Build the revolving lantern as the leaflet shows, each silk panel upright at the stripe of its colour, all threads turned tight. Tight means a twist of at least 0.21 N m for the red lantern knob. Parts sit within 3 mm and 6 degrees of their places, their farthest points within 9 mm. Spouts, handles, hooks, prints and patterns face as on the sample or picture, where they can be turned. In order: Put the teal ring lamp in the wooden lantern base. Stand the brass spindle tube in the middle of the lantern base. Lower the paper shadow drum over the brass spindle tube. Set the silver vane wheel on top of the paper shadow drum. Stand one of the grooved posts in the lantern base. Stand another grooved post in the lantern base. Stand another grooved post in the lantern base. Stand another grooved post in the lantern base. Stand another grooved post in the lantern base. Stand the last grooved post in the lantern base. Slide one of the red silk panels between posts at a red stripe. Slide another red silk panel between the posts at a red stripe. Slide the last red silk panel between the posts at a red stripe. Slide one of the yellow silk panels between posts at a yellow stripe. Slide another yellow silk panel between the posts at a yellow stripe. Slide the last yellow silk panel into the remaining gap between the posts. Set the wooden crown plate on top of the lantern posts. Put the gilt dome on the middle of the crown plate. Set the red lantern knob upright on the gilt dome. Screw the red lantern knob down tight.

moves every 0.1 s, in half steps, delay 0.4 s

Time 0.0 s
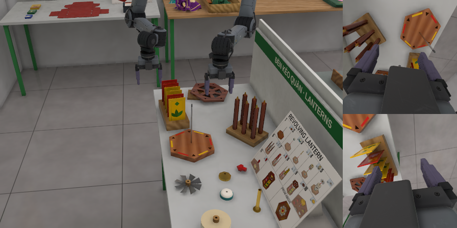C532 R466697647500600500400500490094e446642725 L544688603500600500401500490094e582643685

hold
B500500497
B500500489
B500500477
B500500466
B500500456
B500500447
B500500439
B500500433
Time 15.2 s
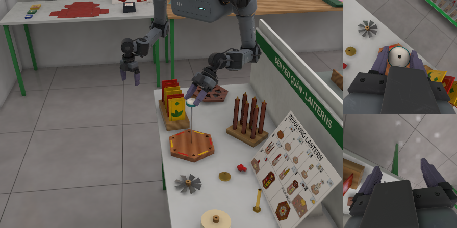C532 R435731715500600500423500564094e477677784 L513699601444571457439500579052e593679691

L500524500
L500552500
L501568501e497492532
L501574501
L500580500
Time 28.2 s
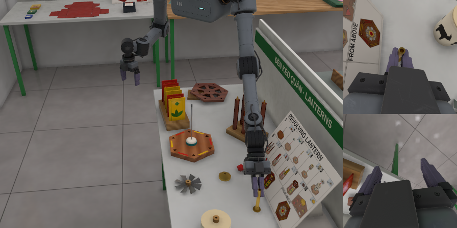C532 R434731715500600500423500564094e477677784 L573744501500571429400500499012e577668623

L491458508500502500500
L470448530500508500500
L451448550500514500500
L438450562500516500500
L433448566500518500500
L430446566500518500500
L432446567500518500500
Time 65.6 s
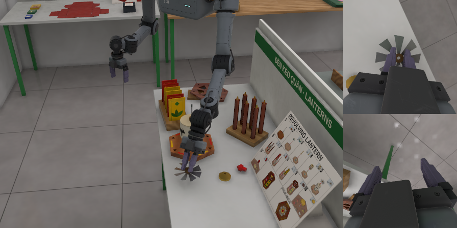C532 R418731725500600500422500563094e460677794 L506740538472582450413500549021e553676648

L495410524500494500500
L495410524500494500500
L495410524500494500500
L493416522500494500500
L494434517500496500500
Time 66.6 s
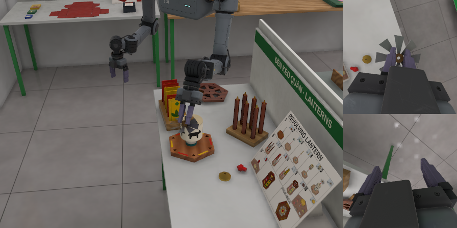C532 R418731725500600500422500563094e460677794 L504692551478582447408500538021e550680658

B499499500
B493496500
B481491500
B469485500
B458479500
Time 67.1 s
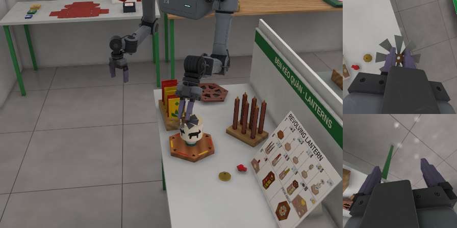C532 R418731725500600500422500563094e460677794 L504689552478582447407500538021e549679657

B451475499
B448473499
B449474500
B452476500
B460480499
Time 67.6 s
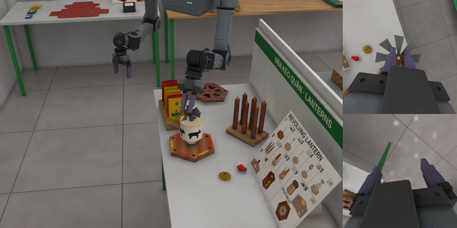C532 R422731741500600500422500563094e463677808 L507689569478582447407500538021e552679671

B470485499
B482491500
hold
hold
hold
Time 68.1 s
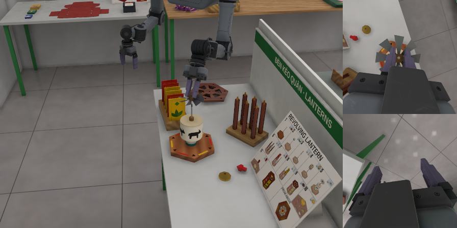C532 R428731771500600500423500563094e470677837 L513689598478582447407500538021e558679700

hold
hold
hold
hold
L500512500
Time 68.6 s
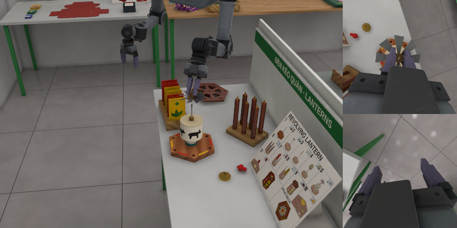C532 R428731773500600500423500563094e471677842 L514689600478582447407500538021e559679705

L500522497
L500524497
L501518499
L500512500
L500504500
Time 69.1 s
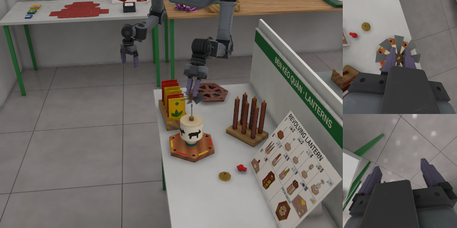C532 R428731773500600500423500563094e471677842 L514691600478582447407500538021e560679705

hold
hold
hold
hold
L499500499
hold
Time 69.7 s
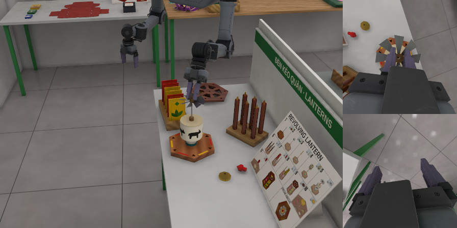C532 R428731773500600500423500563094e471677842 L514694600478582447407500538021e561680706

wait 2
L500502500
L500506500501500499500
L500510500
L500512500
L501512501
L501512501
L500510500
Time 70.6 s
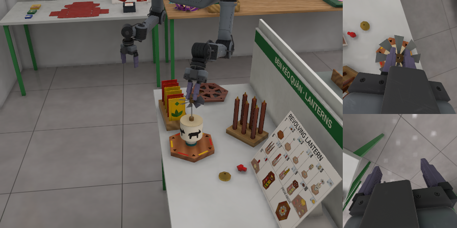C532 R428731773500600500423500563094e471677842 L514694600478582447407500538021e561680706

L500510500
L500510500
L500512500
L500512500
L500512500
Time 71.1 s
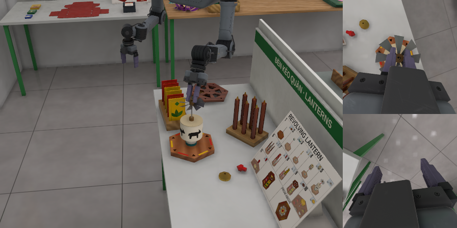C532 R428731773500600500423500563094e471677842 L514697600479582447407500538021e563680706

L500510500
L500506500
hold
hold
L500520500
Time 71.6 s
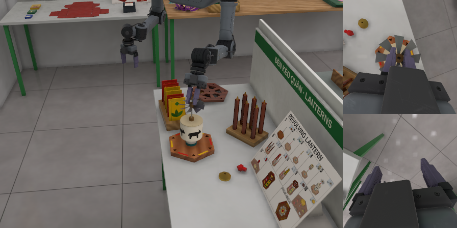C532 R428731773500600500423500563094e471677842 L514701600479582447407500538021e564680707

L500540500
L501548501
L500546500
L500536500
L500522500499500499513
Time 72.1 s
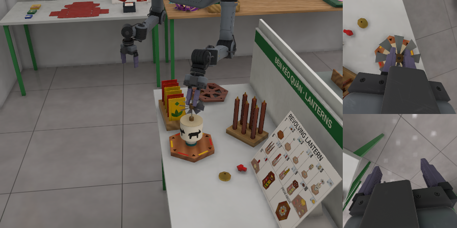C532 R428731773500600500423500563094e471677842 L514703600479582447407500538021e565680707

L500512500
hold
hold
hold
hold
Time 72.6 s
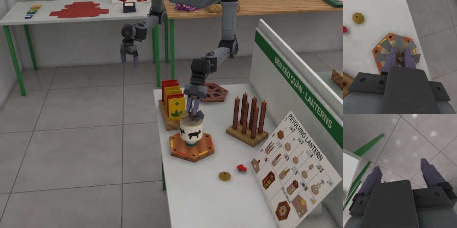C532 R428731773500600500423500563094e471677842 L514714600479582447407500538021e568680708

hold
hold
L508486517
L517472536500500500506
L533470543504496499500
L552472536507492499500
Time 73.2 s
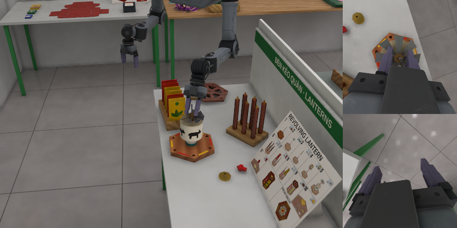C532 R428731773500600500423500563094e471677842 L514715600479582447407501538034e568680708

L573478521511486498500
L590488507514482495500
L596496502517478495500
L598502503517478495500
L596508502517478495500
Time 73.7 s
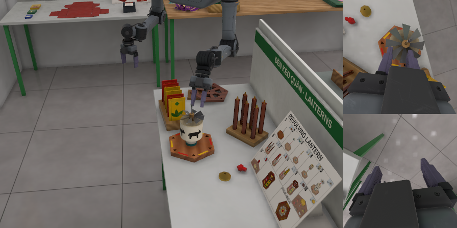C532 R428731773500600500423500563094e471677842 L523708608482584449406500534039e569682716

L591510502517480498500
L572508502513484499500
L548506502509488498500
L525504501
L507500499501498499500
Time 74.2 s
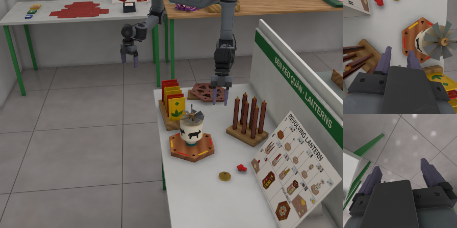C532 R428731773500600500423500563094e471677842 L547707609493591460401500516040e566682717

L500500500
hold
hold
hold
L505496506500492500500
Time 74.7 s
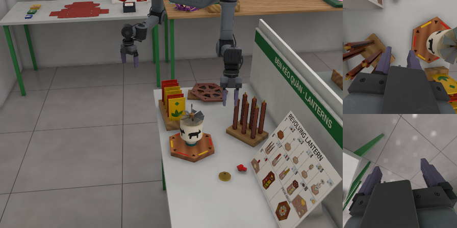C532 R429731773500600500423500563094e471677842 L559709610498594466400500507040e565682715

L511492515501480501500
L516488521501472501500
L519486524503468500500
L520486528503466500500
L521486527503464500500
L521488527501464499500
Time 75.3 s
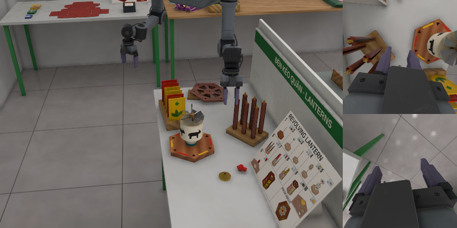C532 R428731773500600500423500563094e471677842 L560708612501594466400500497040e567682716

L521492527500466500500
L520496528500466500500
L520498528500464500500
L521500527499464499500
L520502525499468499500
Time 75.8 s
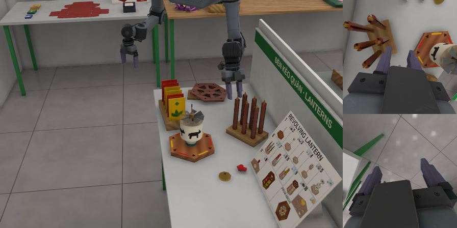C532 R428731773500600500423500563094e471677842 L566704619512595470407500464040e579682718

L516504521499476499500
L509502513499482499500
L504500507
L501500501500498500500
hold
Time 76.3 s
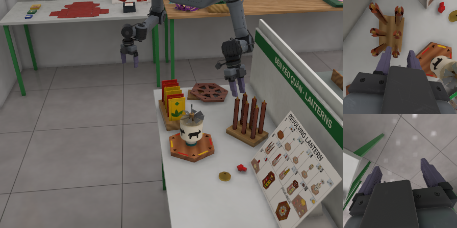C532 R429731773500600500423500563094e471677842 L572704626521594474423500436040e591680721

hold
L500518500
L499538499500500500496
L499550501
L500554500
L500550500
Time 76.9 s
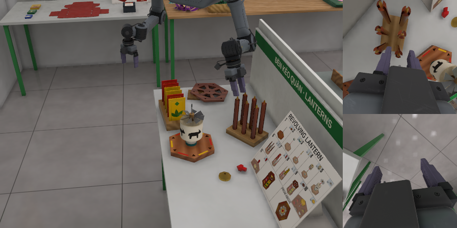C532 R428731773500600500423500563094e471677842 L573704628523594475427500432040e594679721

L500542500
L500530500
L500520500
L500510500
hold
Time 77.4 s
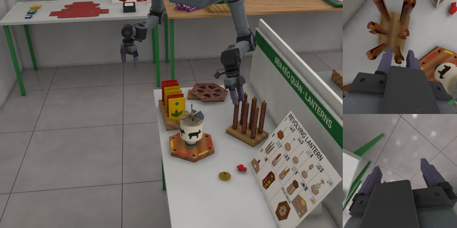C532 R429731773500600500423500563094e471677842 L572717628524594475427500432036e595679724

hold
L500500500500500500494
hold
hold
hold
L500500500500500500494
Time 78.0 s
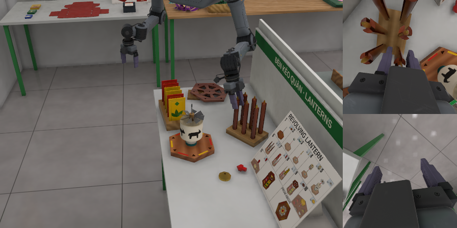C532 R428731773500600500423500563094e471677842 L572722628523594475427500432036e595679724

hold
L500500500500500500494
hold
L500500500500500500494
hold
hold
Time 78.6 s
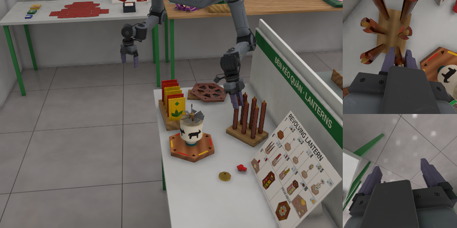C532 R428731773500600500423500563094e471677842 L572722628523594475427500432026e595679724

hold
L500478500
L499456496
L494448481500508500500
L485454462500518500500
L473474446500528500500
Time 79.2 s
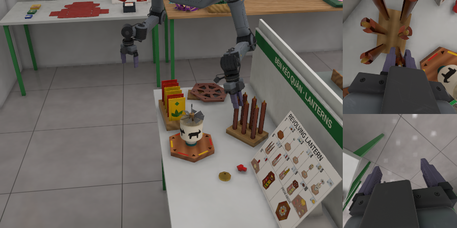C532 R428731773500600500423500563094e471677842 L572721628523594475427500432022e595679724

L465492435500534500500
L458500433500536500500
L452502435499538501500
L449504438499538501500
L448502439500538500500
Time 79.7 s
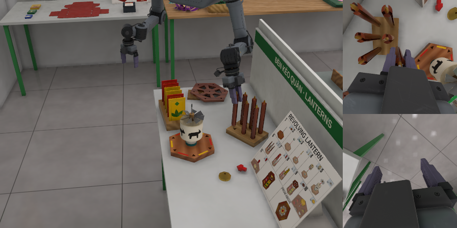C532 R428731773500600500423500563094e471677842 L568711618519594472417500445022e589680718

L446502441500538500500
L443502443499536501500
L440502449499536501500
L437502452500538500500
L434502454500538500500
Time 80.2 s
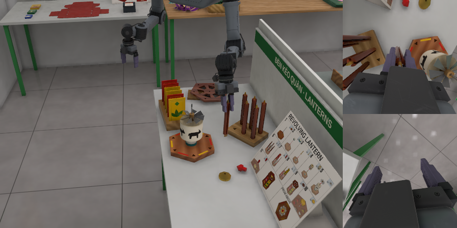C532 R428731773500600500423500563094e471677842 L554712601508594467402500478022e576679705

L434502457500536500500
L432502461499536501500
L430502464499538501500
L426502470500538500500e475466452
L426502475500536500500
